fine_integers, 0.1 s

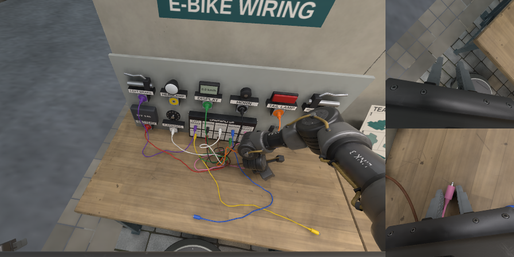R 488 -357 816, 18 -56 -81, -95 -31 0, 27. L 177 550 944, 40 17 -90, 39 -92 0, 28. Base. Head 0 52. Camera 126 0 1595, 62 0 -78, 0 -100 0
48843,-35684,81615,21687,-15801,7078,2657,17734,55043,94415,-29227,-5974,-6595,2765,0,0,0,-1,8995

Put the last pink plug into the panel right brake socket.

48842,-35659,81621,21693,-15806,7081,27,17729,55041,94413,-29227,-5974,-6594,2765,2,0,-2,-1,9017
